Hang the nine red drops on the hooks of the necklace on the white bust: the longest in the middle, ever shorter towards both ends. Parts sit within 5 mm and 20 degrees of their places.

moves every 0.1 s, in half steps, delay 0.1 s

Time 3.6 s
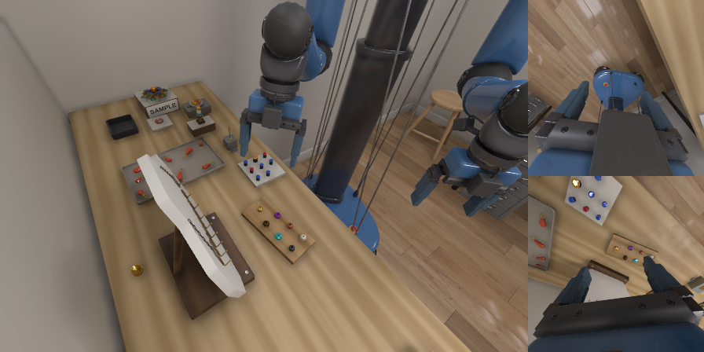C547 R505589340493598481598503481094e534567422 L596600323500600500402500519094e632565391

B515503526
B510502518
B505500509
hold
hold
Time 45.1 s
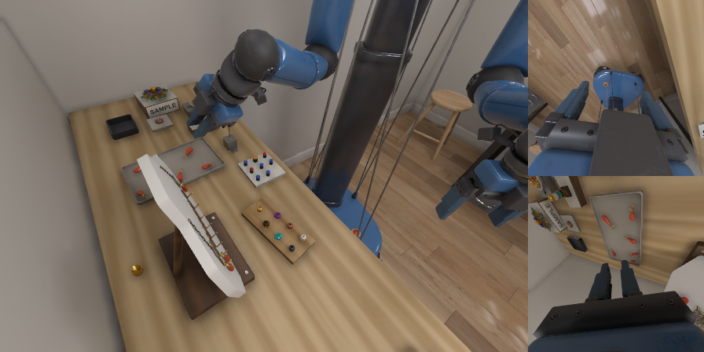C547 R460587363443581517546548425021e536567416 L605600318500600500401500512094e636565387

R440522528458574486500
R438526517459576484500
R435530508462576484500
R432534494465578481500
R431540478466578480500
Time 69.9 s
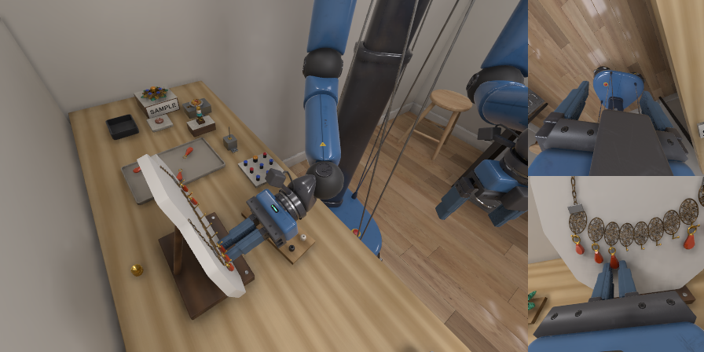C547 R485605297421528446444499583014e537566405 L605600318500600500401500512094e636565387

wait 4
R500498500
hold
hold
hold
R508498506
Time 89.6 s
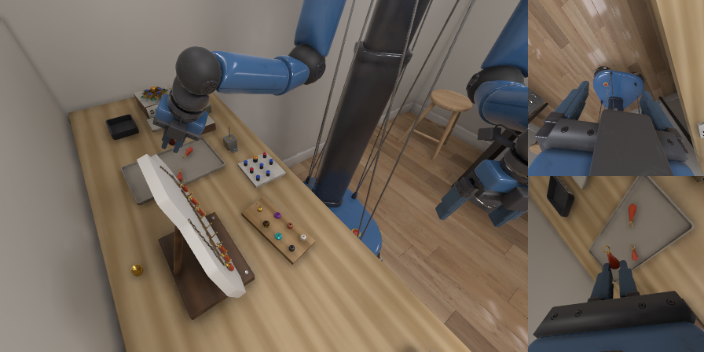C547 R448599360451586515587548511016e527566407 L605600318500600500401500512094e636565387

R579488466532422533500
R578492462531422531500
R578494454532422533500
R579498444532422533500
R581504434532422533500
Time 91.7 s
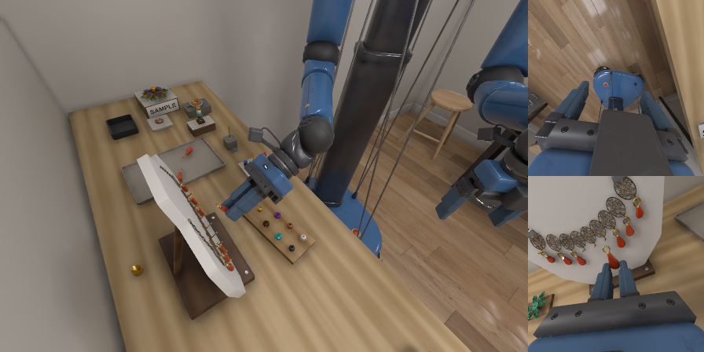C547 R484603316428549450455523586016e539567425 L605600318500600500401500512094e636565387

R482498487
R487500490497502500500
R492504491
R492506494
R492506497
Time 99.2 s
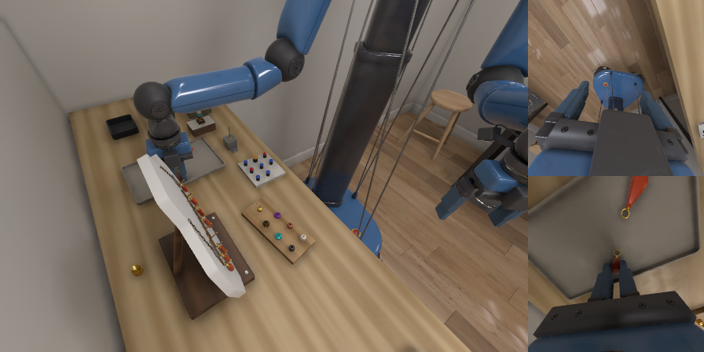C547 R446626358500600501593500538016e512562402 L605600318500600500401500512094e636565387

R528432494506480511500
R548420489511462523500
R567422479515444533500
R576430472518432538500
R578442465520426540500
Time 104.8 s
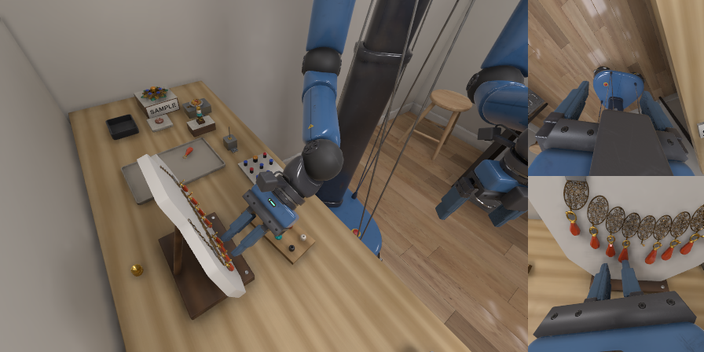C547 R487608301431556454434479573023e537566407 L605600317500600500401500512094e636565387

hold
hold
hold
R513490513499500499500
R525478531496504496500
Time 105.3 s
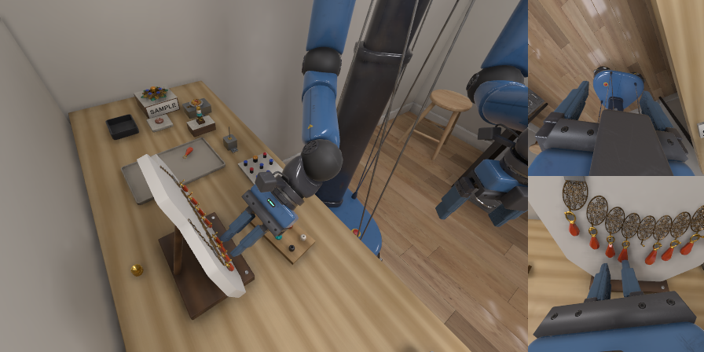C547 R487608302431556454434480573023e537566407 L605600318500600500401500512094e636565387

R524468555485524484500
R517462574470548470500
R505466579462562464500
R493474575459568464500
R483482568456570464500
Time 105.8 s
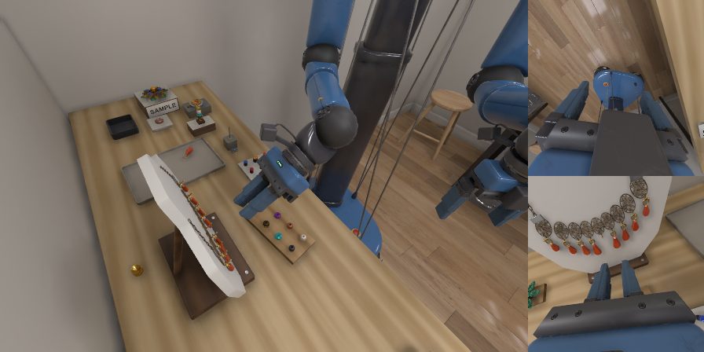C547 R491599319430562465465512593023e538567418 L605600318500600500401500512094e636565387

R479486564456572467500
R477488559456574470500
R477490556456574473500
R477492554458574477500
R477492551456574479500
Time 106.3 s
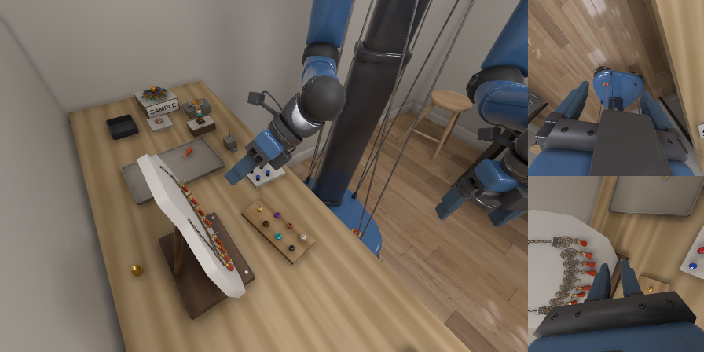C547 R485596336433573485537550578023e539567422 L605600318500600500401500512094e636565387

R477494548458576480500
R477498545459576481500
R476498544459578484500
R476498544460578486500
R477500542462578487500
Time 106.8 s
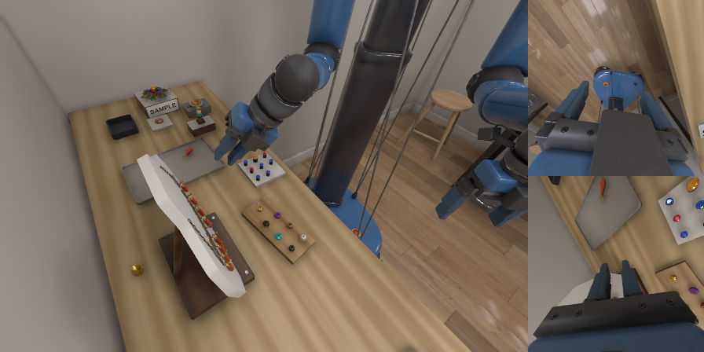C547 R478595349442582500581558508023e539567421 L605600318500600500401500512094e636565387

R477500542462580490500
R476500541463582491500
R474502539465580490500
R474504539466580491500
R474504539468582493500
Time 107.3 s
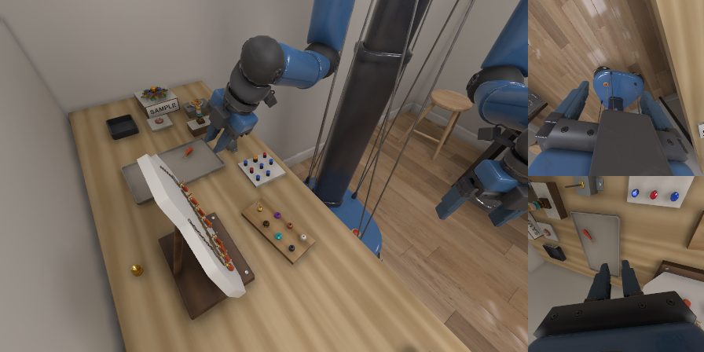C547 R471595360456589510562538431023e538567419 L605600318500600500401500512094e636565387

R476506538469584494500
R473508538470584493500
R473508538473584493500
R473510538475584494500
R472512539475584494500
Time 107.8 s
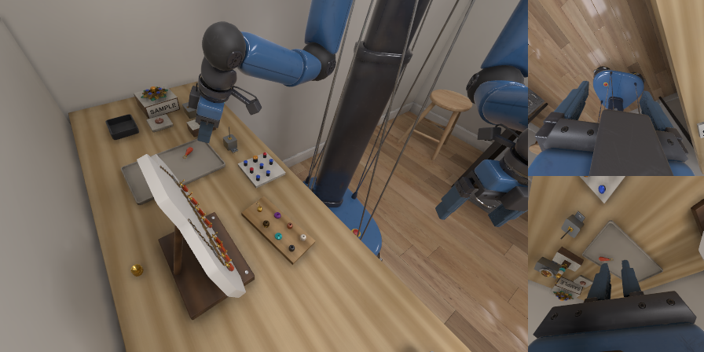C547 R464597371472595513491511401023e535567416 L605600318500600500401500512094e636565387

R469514539477584494500
R466516539479586493500
R466522539479586493500
R464528541482586493500
R464534541483586491500
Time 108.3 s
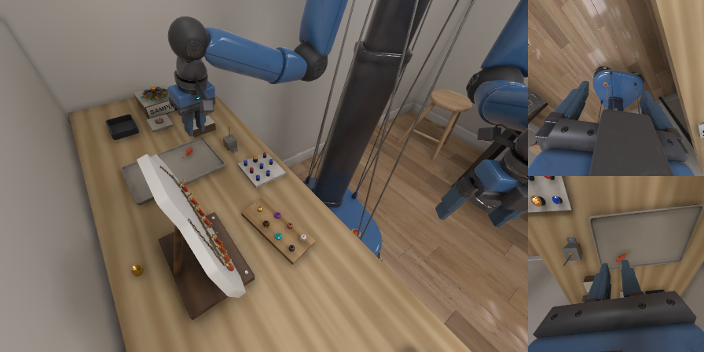C547 R455603381488599508421495439023e530567414 L605600318500600500401500512094e636565387

R464544538486582491500
R467552532487574490500
R477550523492554491500
R490544513496532496500
R496528504497516500500
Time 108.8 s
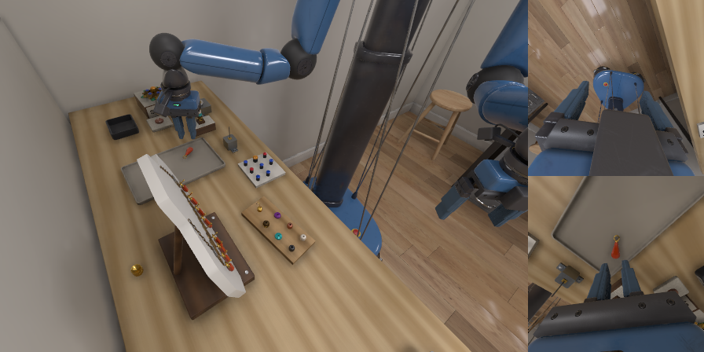C547 R446616390501600500400501501023e522566414 L605600318500600500401500512094e636565387

R499512501
hold
R500500500
hold
R500500500
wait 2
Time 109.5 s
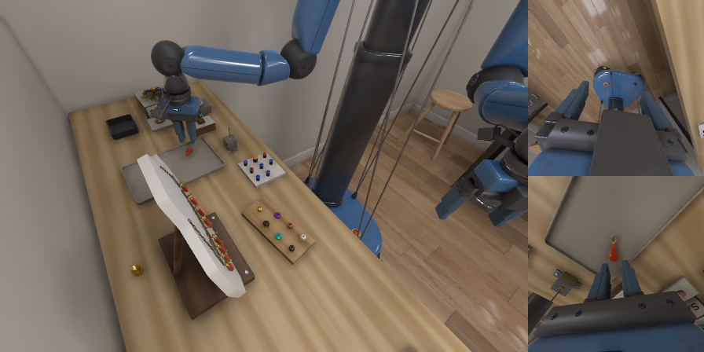C547 R446619390500600499400500505023e522566414 L605600318500600500401500512094e636565387

R501506493501514501500
R503516486503526500500
R503522489501524499500
R501522493500516500500
R501522496
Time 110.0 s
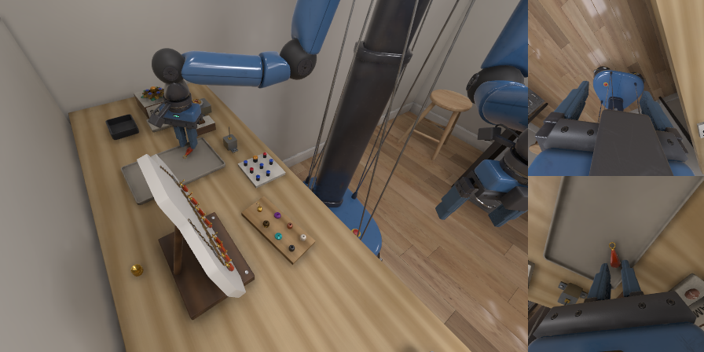C547 R446622388500600501402500520023e522566413 L605600318500600500401500512094e636565387

R503520500
R501512501
hold
hold
R499500501
hold
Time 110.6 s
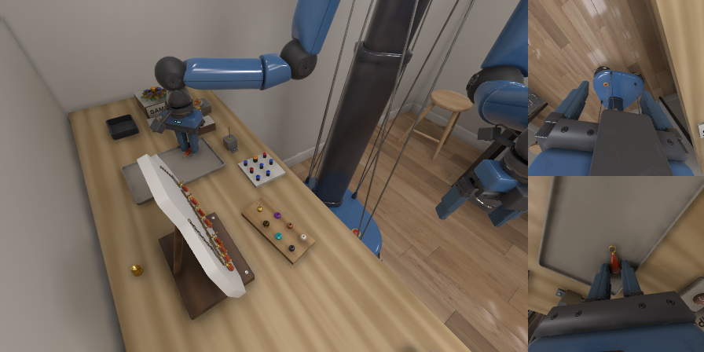C547 R447626388500600501402500522023e522566413 L605600318500600500401500512094e636565387

R499500499
R500500500500500500477
hold
hold
hold
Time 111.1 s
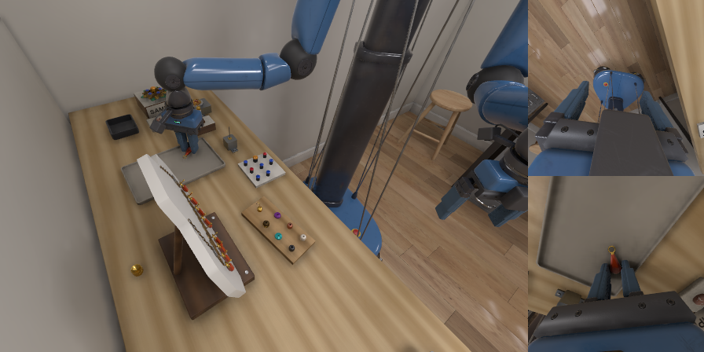C547 R447626388500600501402500522018e522566413 L605600318500600500401500512094e636565387

hold
hold
R500476500
R501452499501492501500
R507432496506466506500
R516420493513440510500
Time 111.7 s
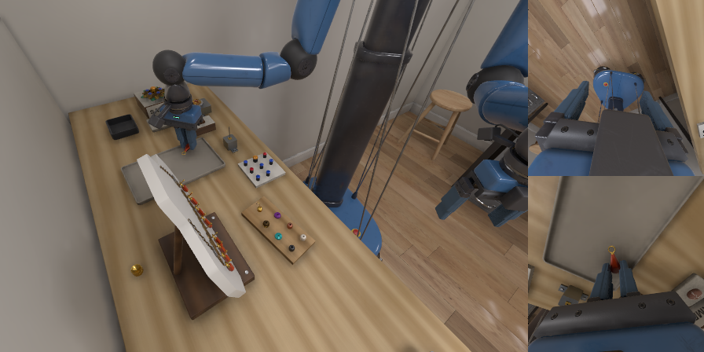C547 R447621388500600501402499520017e522566413 L605600318500600500401500512094e636565387

R523422486518424510500
R530436479520418509500
R535448473521416507500
R535460470524416507500
R534468469524416507500
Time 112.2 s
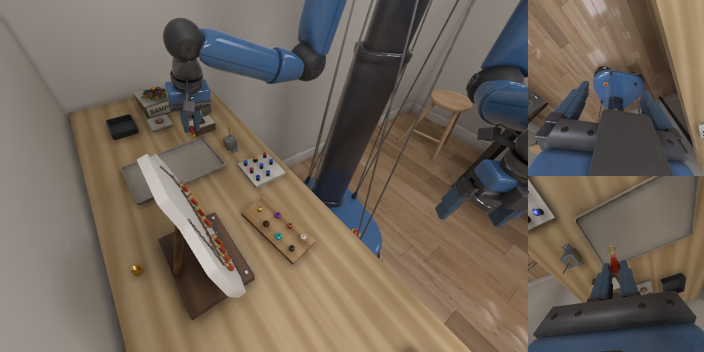C547 R454602383485598512413493451017e529567414 L605600318500600500401500512094e636565387

R534472469524416504500
R534476469527418504500
R534482469528418503500
R533484468531418503500
R531486466531418503500
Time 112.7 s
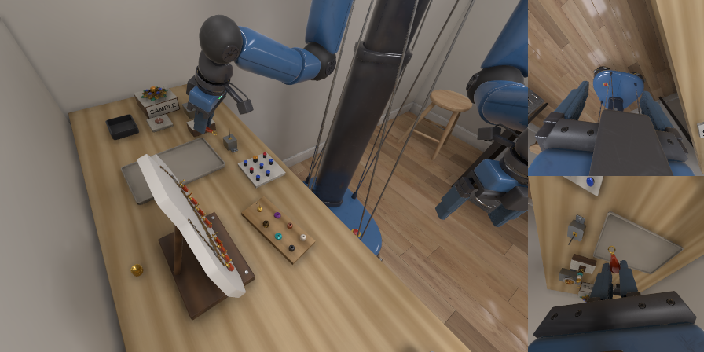C547 R463594375468593517476509403017e536567417 L605600318500600500401500512094e636565387

R530488465531420503500
R531490466534420503500
R530492465535420504500
R530494465538422504500
R530494465538422504500
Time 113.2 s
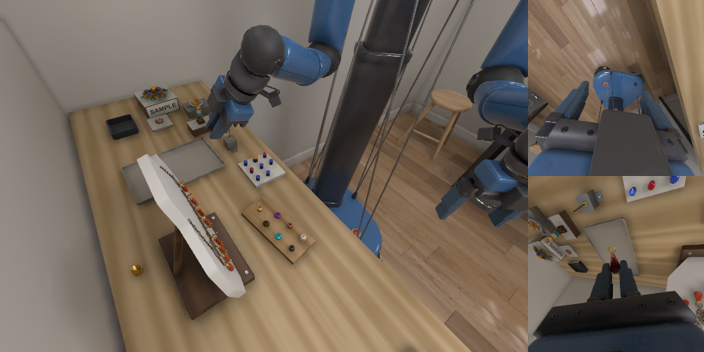C547 R472591365451586514547540421017e540567421 L605600318500600500401500512094e636565387

R530496462538422507500
R528496461540422509500
R528498461542424509500
R528500461542426511500
R530500459542426511500
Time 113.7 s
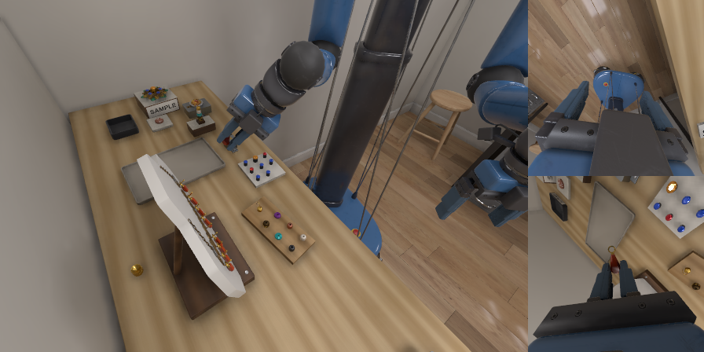C547 R480590354437578504577563492017e540567425 L605600318500600500401500512094e636565387

R530502456542426514500
R528504455542426517500
R528506452545426520500
R527508448545428523500
R527512445544430524500
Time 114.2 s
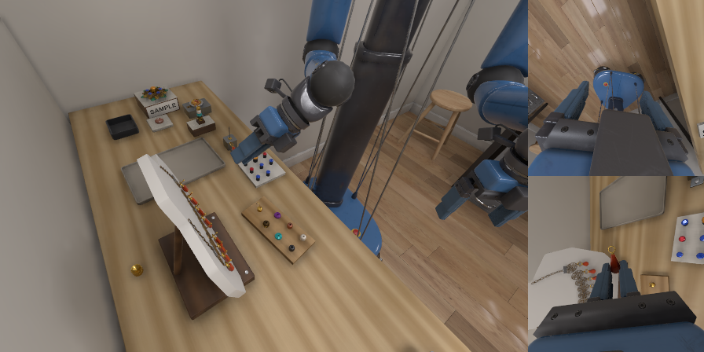C547 R489591342428569487545560567017e539567428 L605600318500600500401500512094e636565387

R524516442544430527500
R519520436542430531500
R512526432542432534500
R496534434539438534500
R480538438535444533500
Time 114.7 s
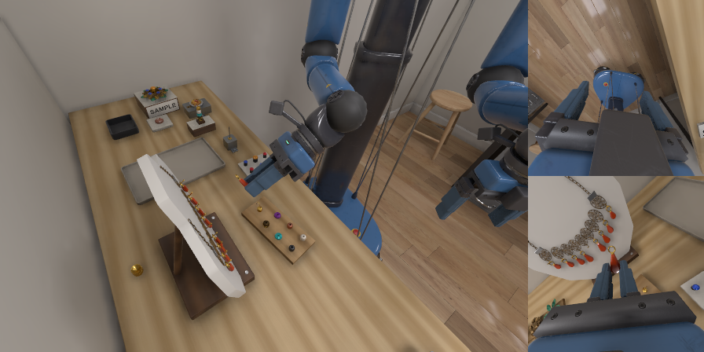C547 R494596325426558464475526593017e538567426 L605600318500600500401500512094e636565387

R472530452525460526500
R469522469514476517500
R477512483
R489504494501498501500
hold
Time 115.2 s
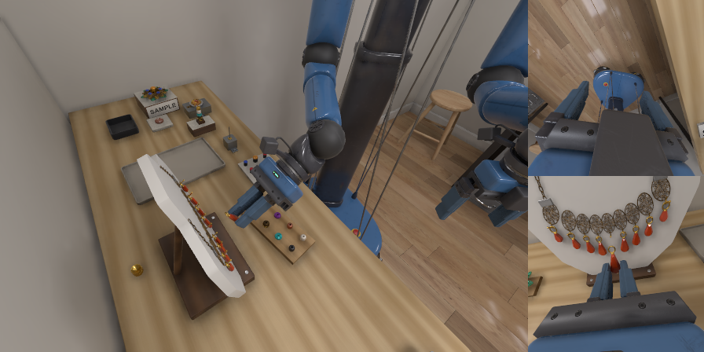C547 R488604313429551452444500583017e538567421 L605600317500600500401500512094e636565387

hold
hold
hold
hold
R490496493
R482494487499500499500
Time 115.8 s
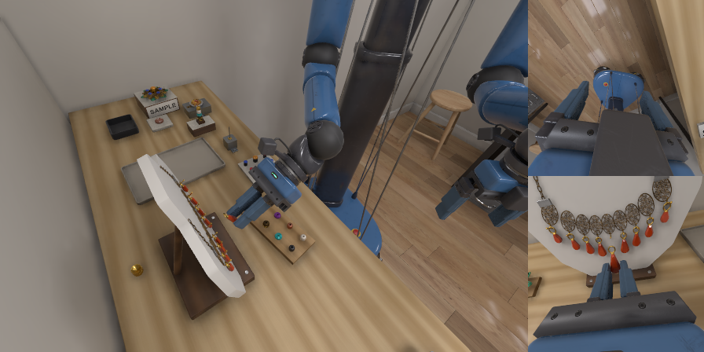C547 R488604313429551452444499583017e538567420 L605600318500600500401500512094e636565387

R479496487
R483498489
R486502491
R492504494
R493504496
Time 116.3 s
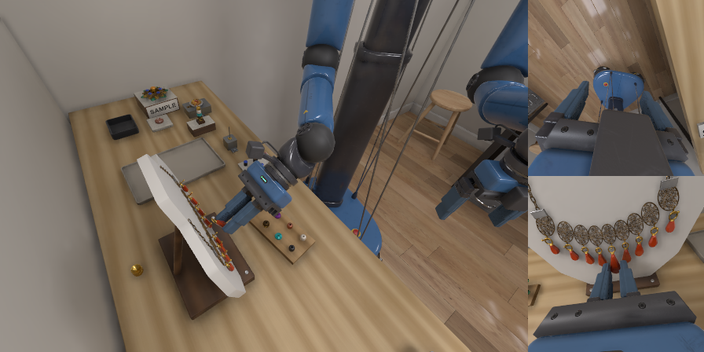C547 R483604310429551452444500583017e538567417 L605600317500600500401500512094e636565387

R493504496
R493506496
R493506496
R497506497
R500504500
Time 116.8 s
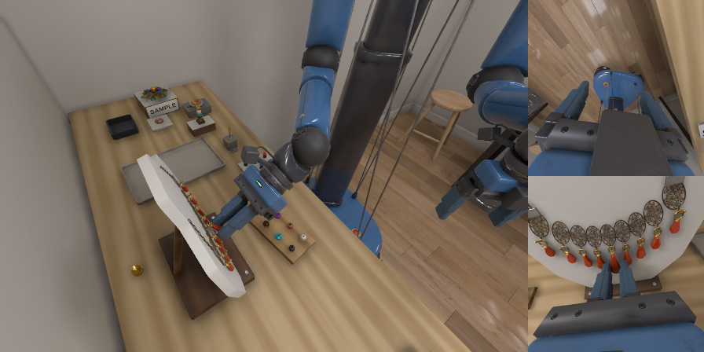C547 R481605308429551452444500583017e537567415 L605600318500600500401500512094e636565387

hold
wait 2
R500500500499500499510
R500500500499500499508
hold
hold
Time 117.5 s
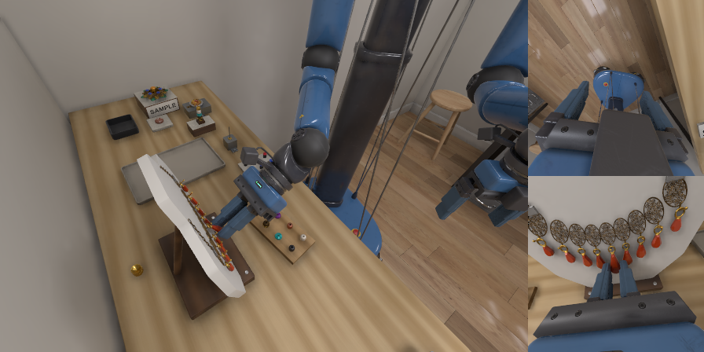C547 R481606308429551451444501583017e537567415 L605600318500600500401500512094e636565387

hold
hold
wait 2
R503502508
R506506517
R501510518
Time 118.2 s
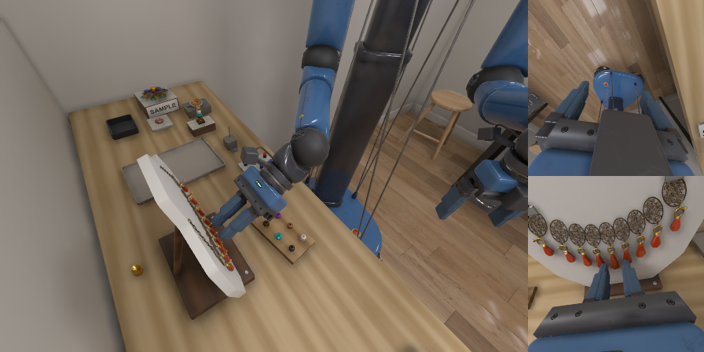C547 R481606309429552451444501583025e537567416 L605600317500600500401500512094e636565387

R494512517
R489512511
R486510503
R489506497
R494502497
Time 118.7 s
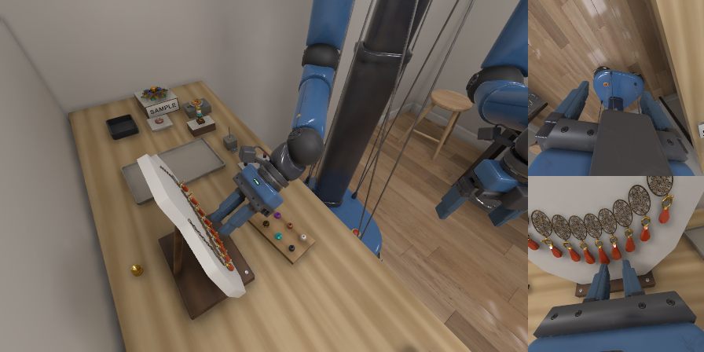C547 R480609312429551451444501583025e538567418 L605600318500600500401500512094e636565387

hold
hold
R507498504
R516494510
R528486517
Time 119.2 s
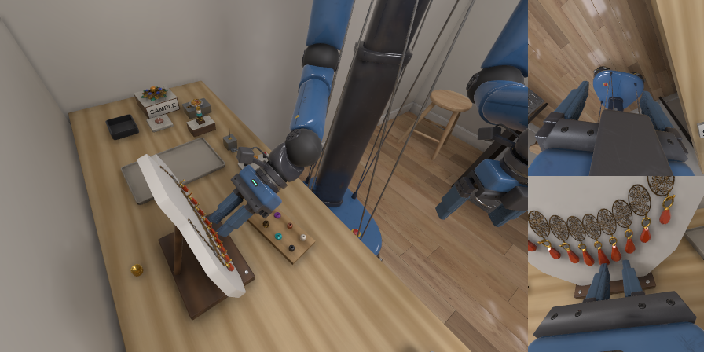C547 R480609312429551451444501583025e538567418 L605600318500600500401500512094e636565387

R538478521
R542472523
R544468521
R535470516
R525476509
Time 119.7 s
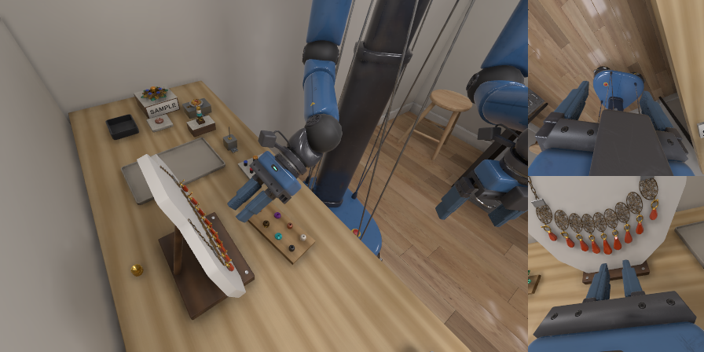C547 R490603318429551451444501583025e539567426 L605600318500600500401500512094e636565387

R513486504
R506494503
R503498500
hold
hold
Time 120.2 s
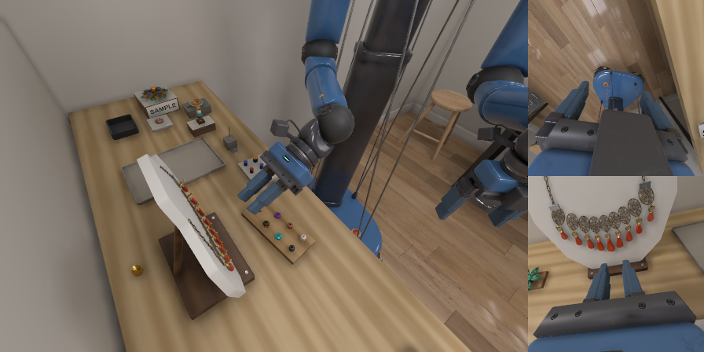C547 R494599319429552451444501583025e538567428 L605600317500600500401500512094e636565387

hold
hold
hold
hold
hold
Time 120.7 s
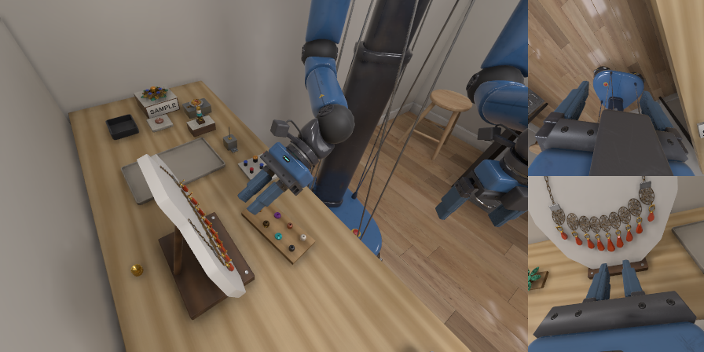C547 R493599319429551451444501583025e538567428 L605600318500600500401500512094e636565387

hold
hold
hold
hold
hold
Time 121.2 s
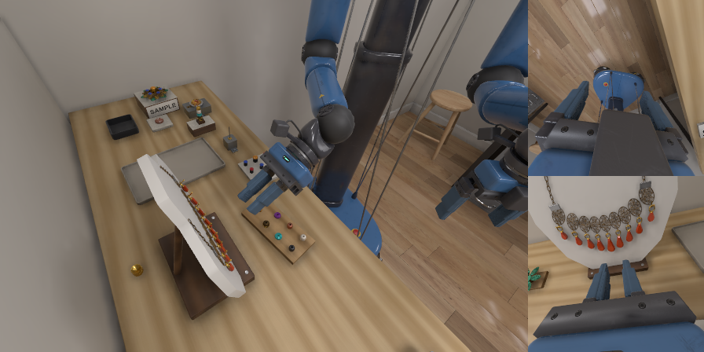C547 R493599319429551451444501583025e538567428 L605600318500600500401500512094e636565387

done
